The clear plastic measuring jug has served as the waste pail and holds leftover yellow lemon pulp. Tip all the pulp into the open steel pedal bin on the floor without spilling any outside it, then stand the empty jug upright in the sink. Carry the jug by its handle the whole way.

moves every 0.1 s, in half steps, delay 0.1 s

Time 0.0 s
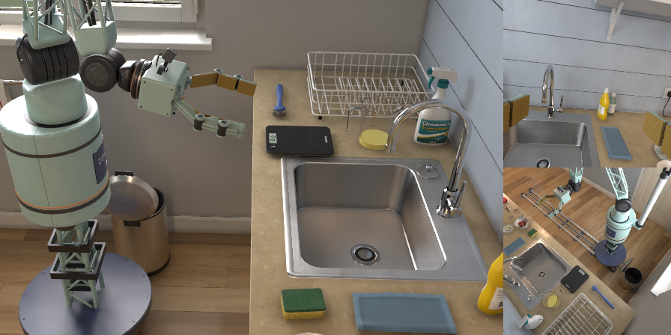C535 R505660539597521488488501401176e403529577

hold
B500497504
B500490514
B500480528
B500470542
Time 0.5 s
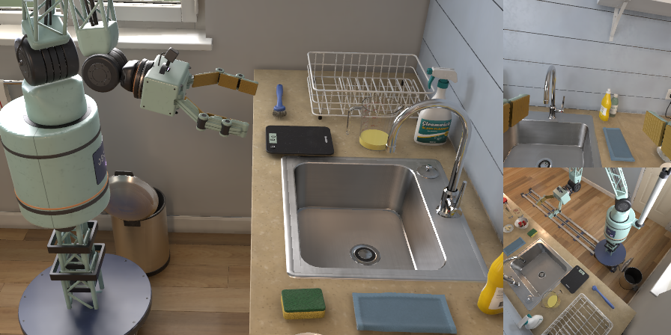C535 R508660541597521492491501400176e405529575

B498461555
B496453565
B494447572
B491444577
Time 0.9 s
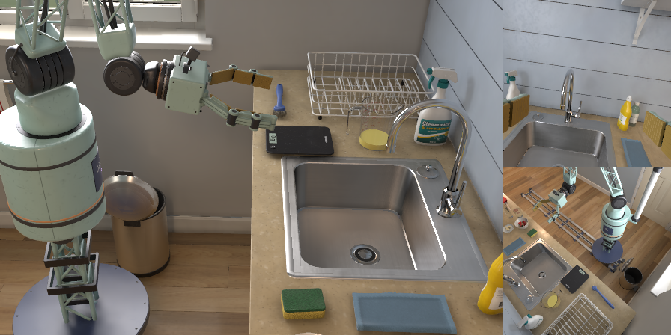C535 R522660551597522509509501400176e414528567

B488444579
B485445578
B483449575
B482455568
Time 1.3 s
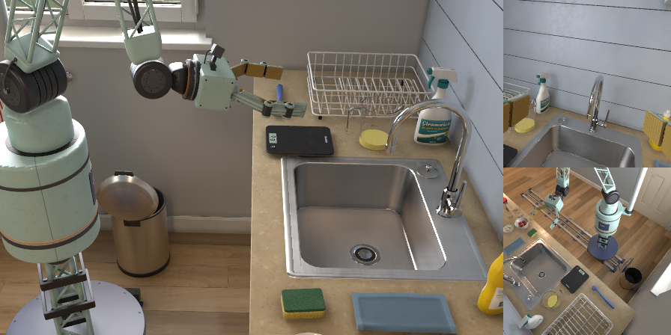C535 R531660567593522530531501405176e423528558

B482463558
B484471546
B488479534
B494488519
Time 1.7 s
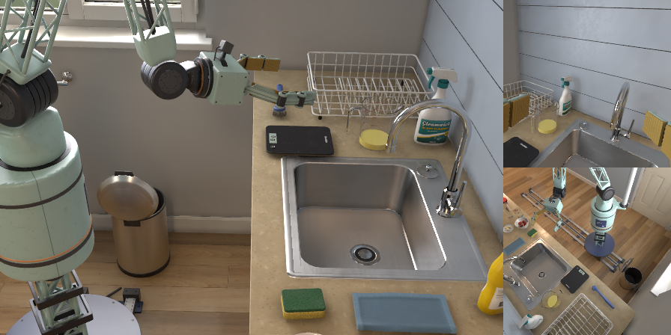C535 R532660577588521542543501410176e426528554

hold
hold
hold
hold
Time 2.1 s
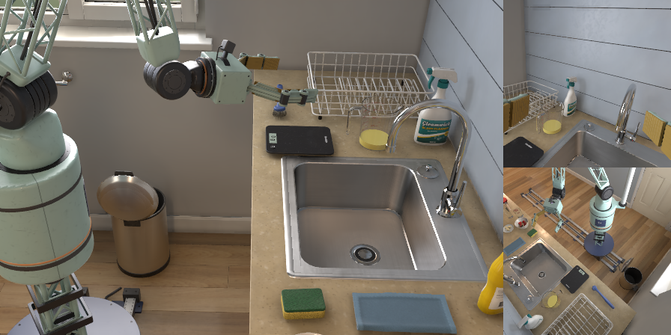C535 R532660579587521544545501411176e427529553

hold
hold
R506504506499498502460
R514510515499494504460
R526518530500488506460
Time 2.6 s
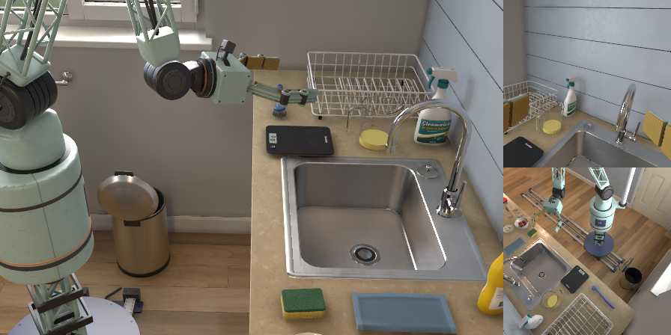C535 R533660579586522545546501411176e428529553

R535524541499482508460
R549534556498474512460
R556540567496470513460
R562546573491468514460
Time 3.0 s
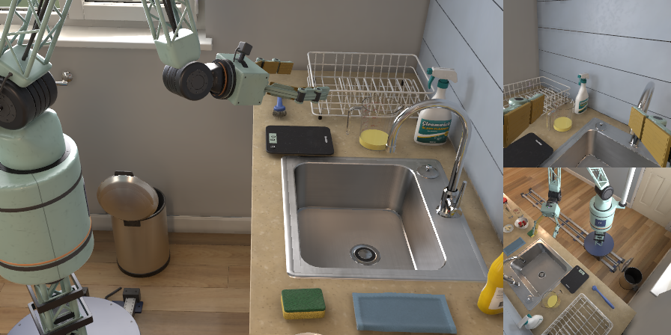C535 R542666589577528557559504419126e437533554

R563548578489468515460
R563548578487468515460
R563552578485468514460
R559550575482468511460
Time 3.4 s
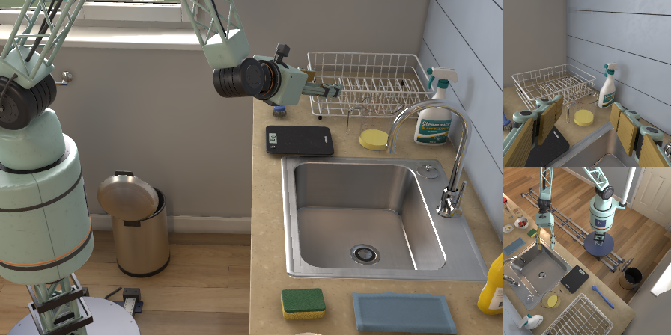C535 R555676605558540571575505435068e450541559

R559552575478470509463
R556554571477472507500
R552554570477472505500
R551554570475474504500
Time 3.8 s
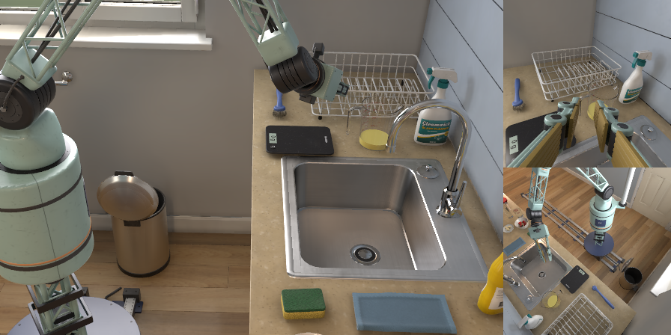C535 R567687620538554575588503453024e464550566

R547556566474474502500
R544556565472474501500
R542558563470476501500
R537558561471476499500
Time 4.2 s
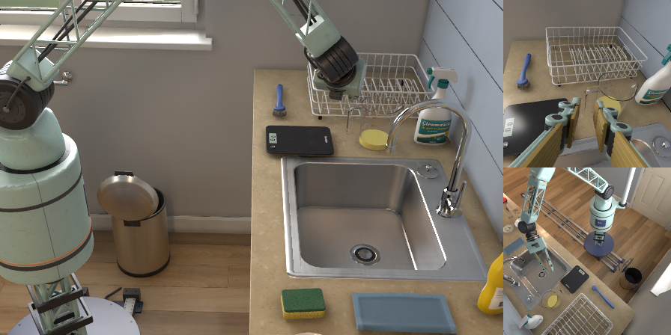C535 R577699633520568570596500472024e475560577

R531558559472478497500
R528562554473480497500
R525564552476482496500
R520566549480486497500
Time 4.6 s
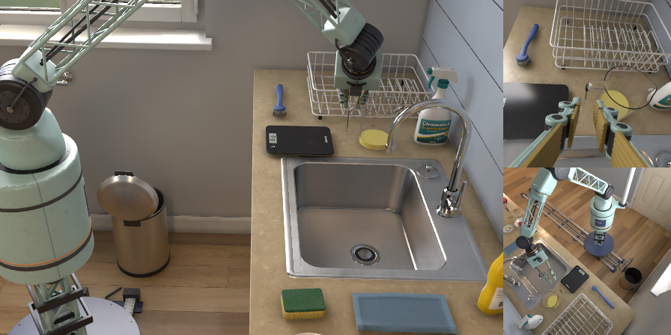C535 R583711644509581558599496490024e484571590

R515564543484490497500
R509554537491494497500
R505544529495498496500
R503530518
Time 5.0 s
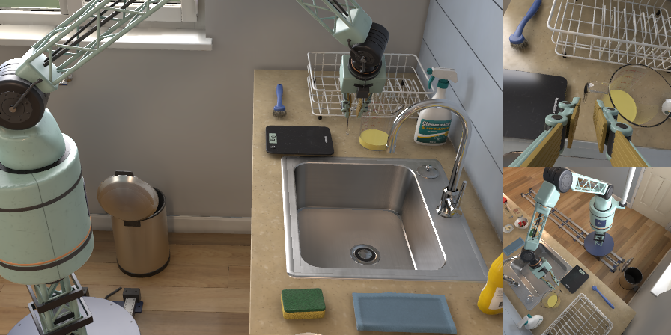C535 R586724653505586550600495498024e489579598

R501520511
R501510504
hold
hold
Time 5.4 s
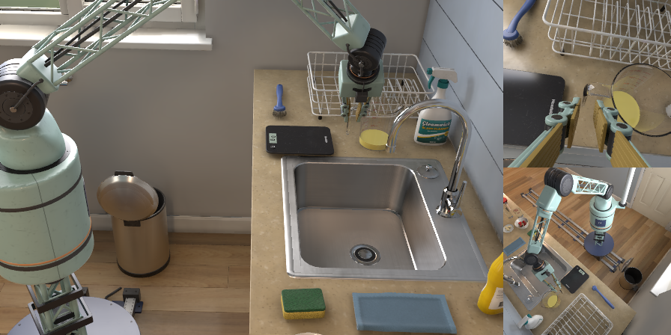C535 R586727655506586550600494497024e490580599

hold
R496500501
R493504502500502500500
R490512505
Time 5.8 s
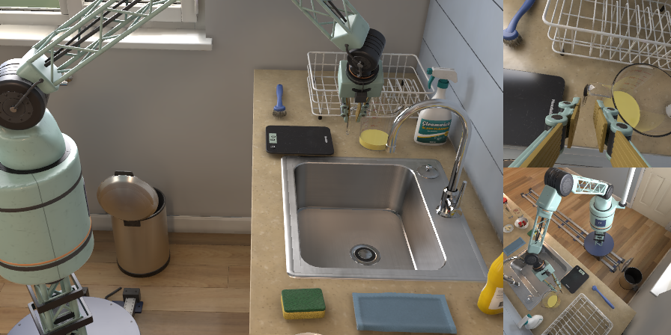C535 R586728655507586550600494497024e490579599

R491520508500504500500
R494528513
R499530516
R502534520
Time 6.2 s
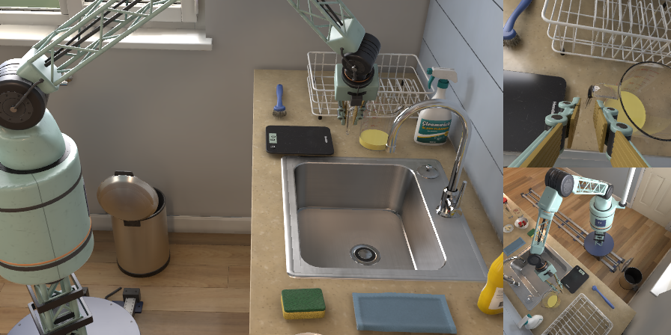C535 R584733658508586550600494495024e491581601

R503536522
R503534522
R502532520500500500497
R501530515
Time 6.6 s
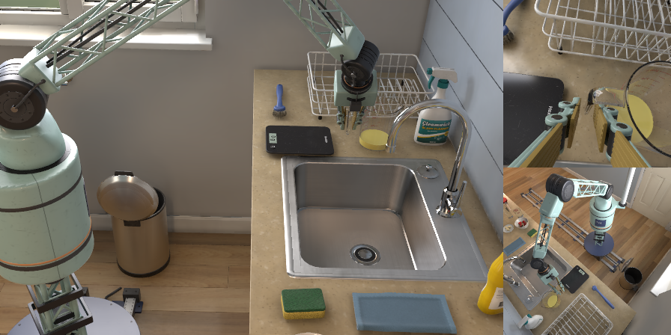C535 R585740662507587550600494495024e494586604

R502526513500500500496
R501518509
R500510506
hold
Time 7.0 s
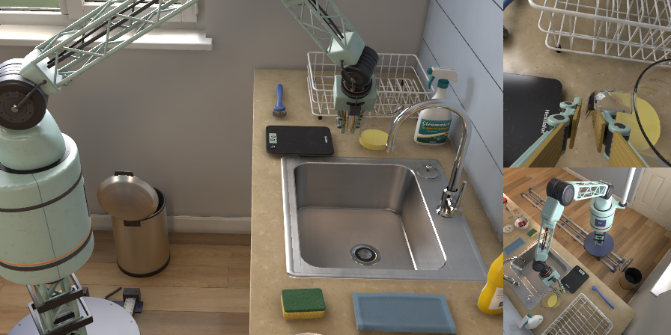C535 R585744664507587550600495496020e495589605

hold
hold
R500500500500500500480
hold
hold
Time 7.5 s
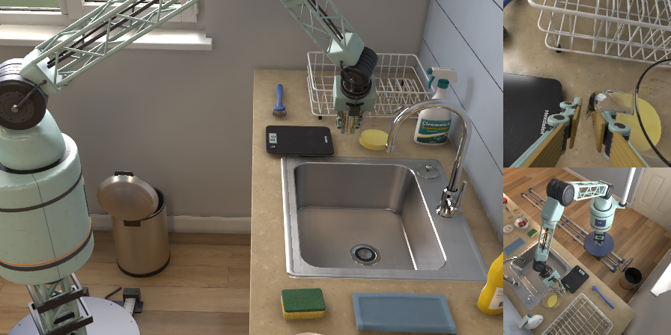C535 R585744664507587550600495496019e495589605

hold
hold
hold
hold
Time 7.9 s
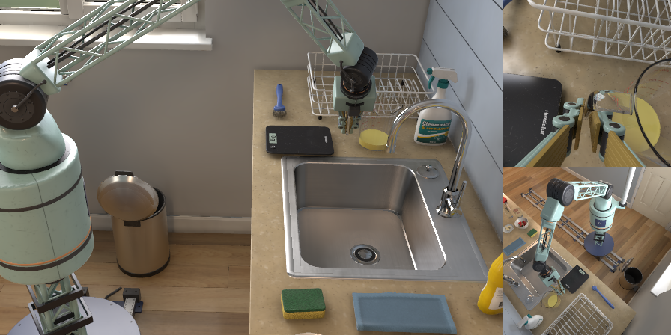C535 R585744664507587550600494495009e495589605

hold
R500494500
R500486500
R494474498
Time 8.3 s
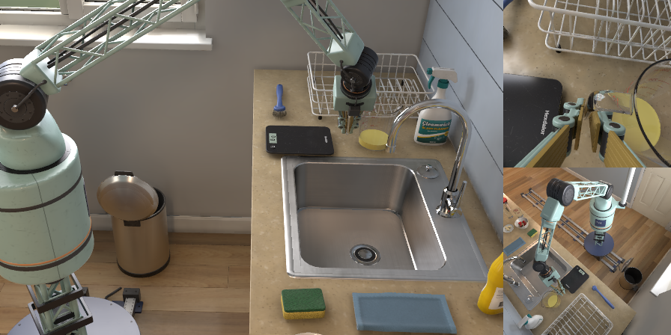C535 R585743664506587550600495495009e495589605

R484462497501496498500
R467448491501490496500
R449442487501484498500
R429442485500480500500
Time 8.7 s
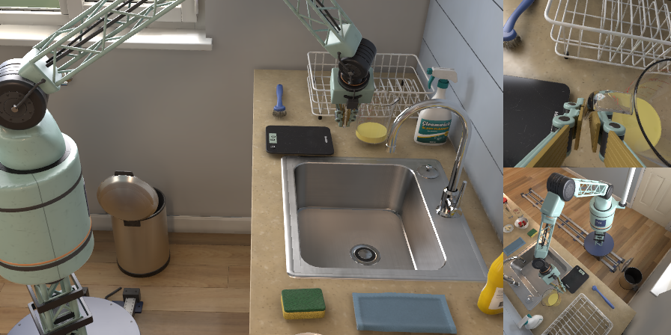C535 R579734663505586551600494501009e490581604

R413448484497476501500
R401452482497472501500
R394456482499468502500
R391464485499468502500
